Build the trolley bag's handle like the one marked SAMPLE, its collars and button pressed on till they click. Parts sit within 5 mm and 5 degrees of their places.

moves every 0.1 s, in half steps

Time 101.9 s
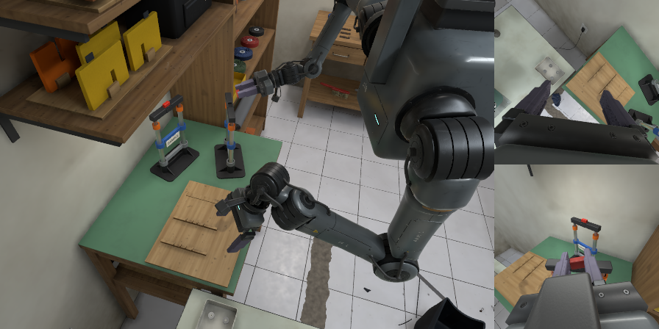C547 R498679511407528475470486594029e594597549 L492682358457590497469488594094e592673338

R556546514523478481500
R554556513523478481500
R546560513523478481500
R545562512525478479500
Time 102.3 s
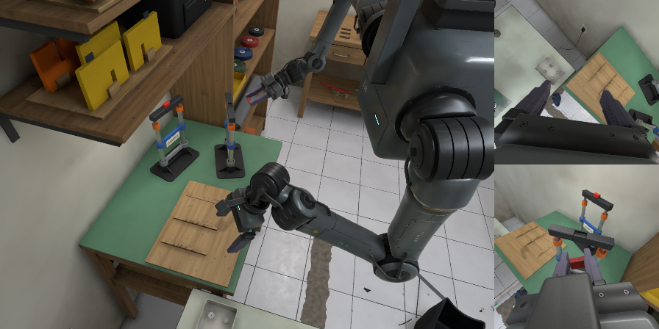C547 R509691514418546466452476584029e592590550 L493682358457590497469489594094e592673338

R542564511525478479500
R541566512525480479500
R538566511523480481500
R535566511523478481500
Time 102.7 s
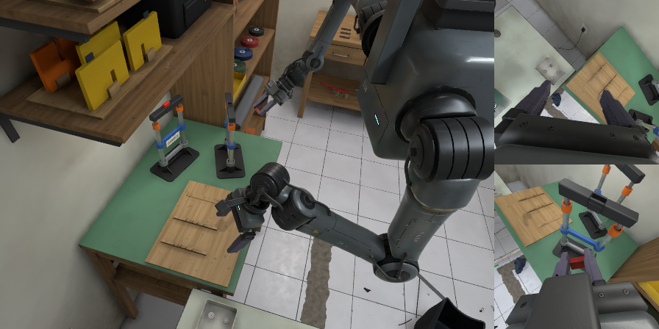C547 R518706517432564464435470570029e592590550 L493682358457590497469489594094e592673338

R534568509525478479500
R533570510525480479500
R531568511525480479500
R531570511525478479500
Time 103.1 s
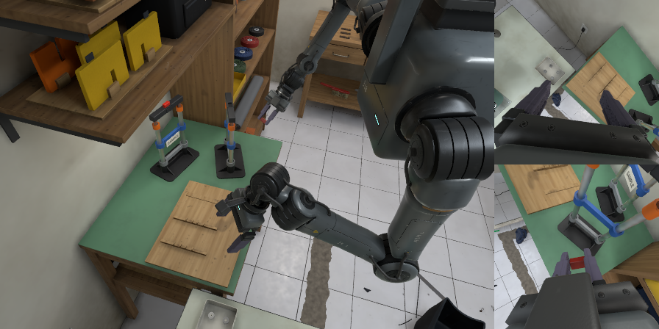C547 R525722519449580468420469552029e594597549 L493682358457590497469489594094e592673338

R528570511525478479500
R527570509525480479500
R524570508525480479500
R523572509525478479500
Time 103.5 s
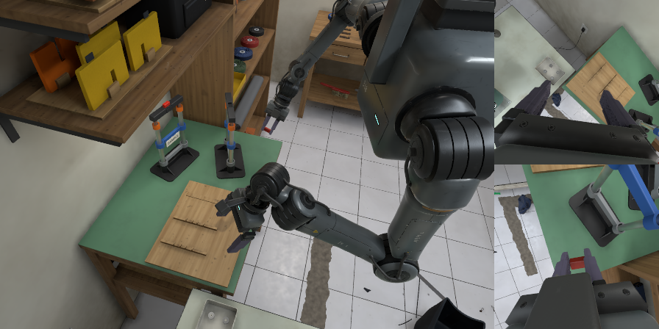C547 R531737521466591477409474532029e596609547 L493682358457590497469489594094e592673338

R523572509525478479500
R520570509525480479500
R517570508525480479500
R514570508523480481500
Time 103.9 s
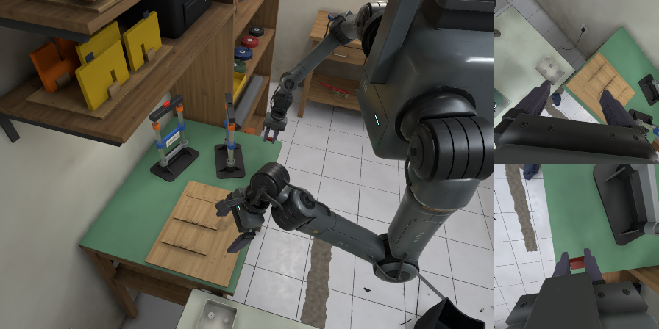C547 R535753523484598491402485513029e594625541 L493682358457590497469489594094e592673338

R512570507523478481500
R509568506525480479500
R506558506523484483500
R505544504516486488500
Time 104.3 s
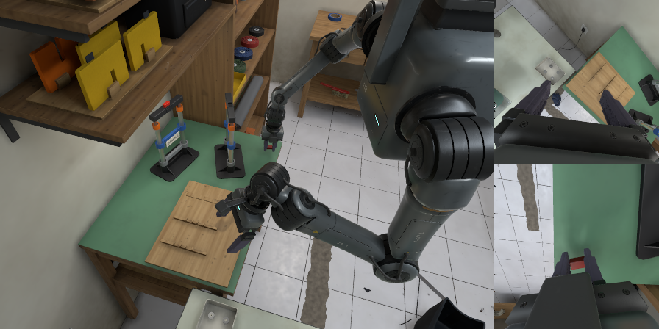C547 R537767525498600506400498497029e587639533 L492682358457590497469489594094e592673338

R504532502507492493500
R499522503503498498500
R501514502
R500508500500500500517
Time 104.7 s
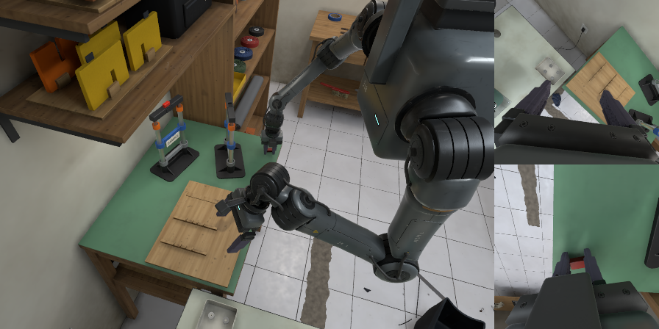C547 R537772525500600509400500494029e584643529 L493682358457590497469489594094e592673338

hold
hold
hold
hold
hold
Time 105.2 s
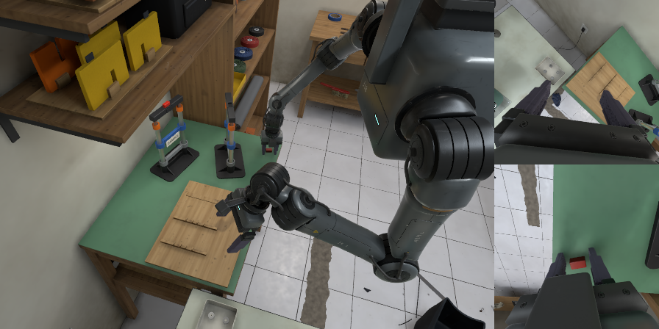C547 R537772525500600508400500494046e584643529 L493682358457590497469489594094e592673338

R498500501498500501500
R499492513491500501500
R500484526486500500500
R499488532485500498500
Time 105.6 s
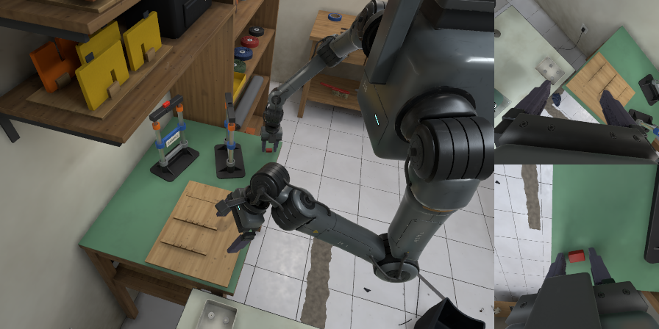C547 R537770529500600501400500494046e584642530 L493682358457590497469489594094e592673338

R498500523486500497500
R499504510490500499500
R499502506
hold
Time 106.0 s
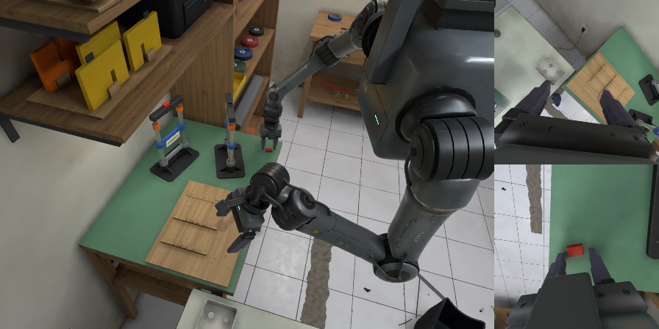C547 R537770531500600495400500494046e582642530 L493682358457590497469489594094e592673338

hold
hold
hold
R502506499499498498503
R502512499499498498460
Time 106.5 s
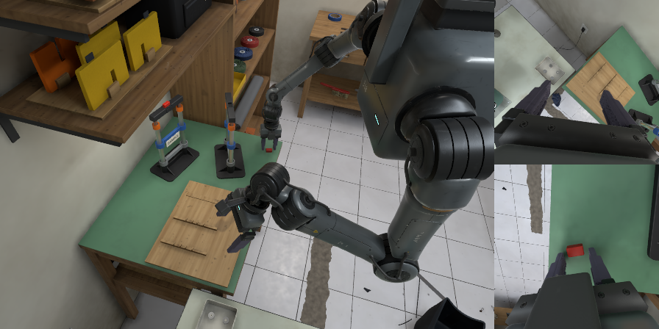C547 R537771531501600495400500494046e582642530 L493682358457590497469489594094e592673338

R502510499500500500460
R500504500500500500460
hold
R500500500500500500461
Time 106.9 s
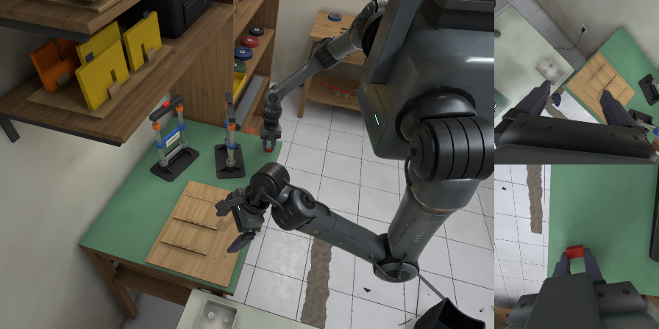C547 R537772531501600495400500493029e581643529 L493682358457590497469489594094e592673338

hold
R502494499
R500472500502496503500
R498446504506492506500
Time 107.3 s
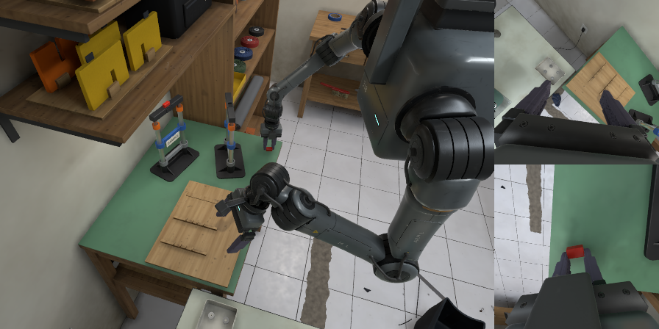C547 R537768531499600496400499491029e583641531 L493682358457590497469489594094e592673338

R497434507512484511500
R493432504515478516500
R491432501516476518500
R488432500517474520500
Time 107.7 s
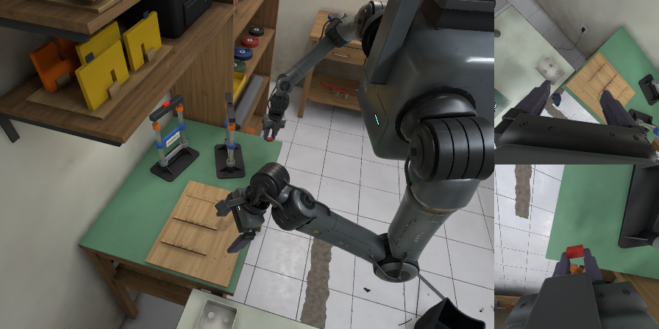C547 R535752532487599507404489474029e590627540 L493682358457590497469489594094e592673338

R486432500517474520500
R483432496517474520500
R482432495517476520500
R482432495517476520500
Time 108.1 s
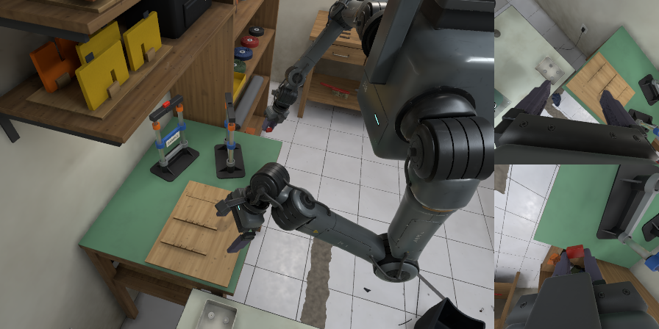C547 R532737531470594516413480454029e593613546 L493682358457590497469489594094e592673338

R479432497519474519500
R475434494519474519500
R476434492517474520500
R473434491517474520500
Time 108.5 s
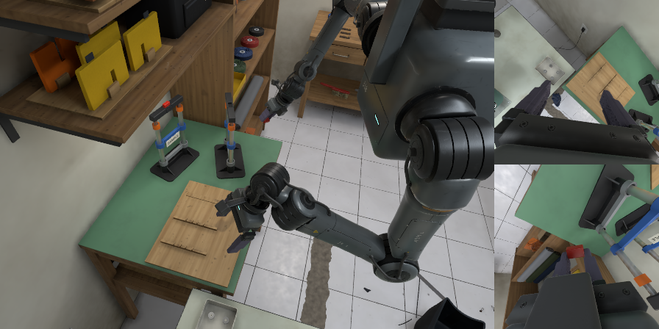C547 R526722529453586521428476435029e594602549 L493682358457590497469489594094e592673338

R472434489517476520500
R470434486518476521500
R467436485518474521500
R465438487517474520500
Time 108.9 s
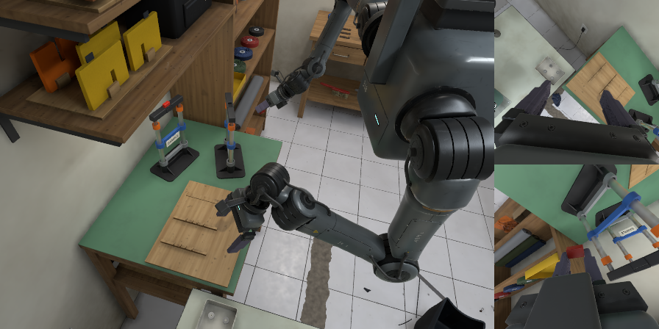C547 R520707526436574521446477419029e593595550 L493682358457590497469489594094e592673338

R464438485517474520500
R463438483519474519500
R461440480520476520500
R457440477518476521500
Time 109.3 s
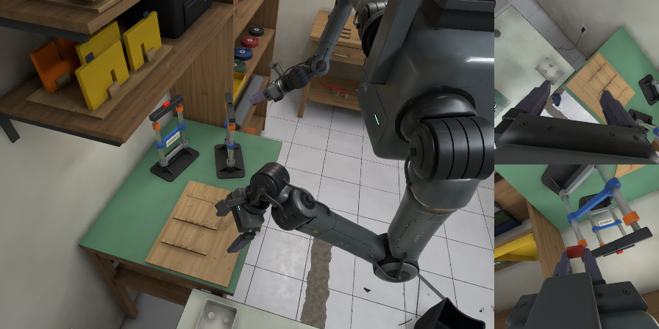C547 R511694522423561518465483408029e593592550 L493682358457590497469489594094e592673338

R457444477517474520500
R454446477517474520500
R451450475517474520500
R448454471517474520500
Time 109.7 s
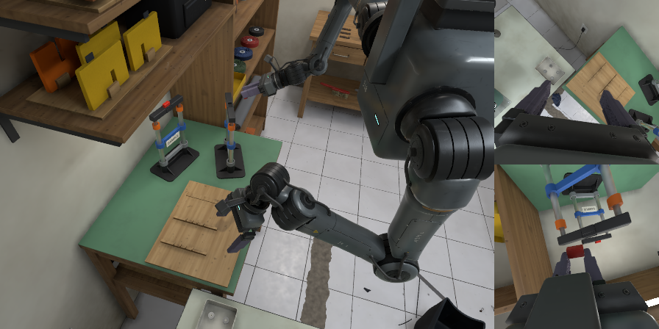C547 R501682517412547508487492401029e593592550 L493682358457590497469489594094e592673338

R445462469517474520500
R444474467517476520500
R453496471516478518500
R464514478514480515500
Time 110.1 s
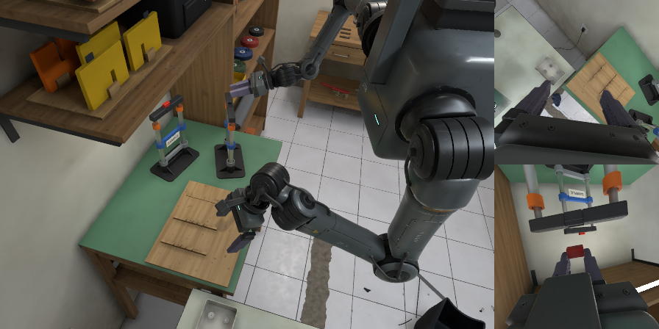C547 R489678510406533497505505400029e593600549 L493682358457590497469489594094e592673338

R480524487511486510500
R491522494507490507500
R496516498505492504500
R500510500502496503500
